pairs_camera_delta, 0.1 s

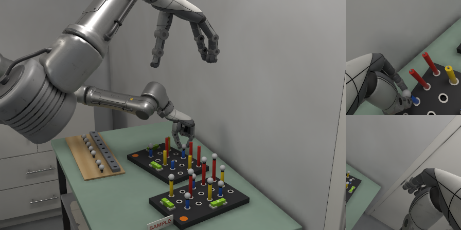R 17 -120 959, 0 93 36, 92 -14 37, 104, tips 9 -10 133, 25 112 135, 7 113 135, -11 113 131. L 41 111 1722, 1 93 36, -96 11 -26, 4, tips 16 -37 134, 17 -66 135, 7 -48 68, -11 -47 60. Base. Camera 792, 0 -93 -36

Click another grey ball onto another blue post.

R: position x=+1 y=+0 z=+1 rotation rx=+0.0 ry=+0.0 rz=+0.0 | L: position x=+0 y=-2 z=+0 rotation rx=+0.0 ry=-0.1 rz=+0.2 grip=-4 thumb thumb_x=+1 thumb_y=-12 thumb_z=-3 index index_x=+1 index_y=+11 index_z=-3 middle middle_x=+0 middle_y=+0 middle_z=+0 ring ring_x=+0 ring_y=+0 ring_z=+0 | base forward=+0 left=+0 turn_left=+0.0
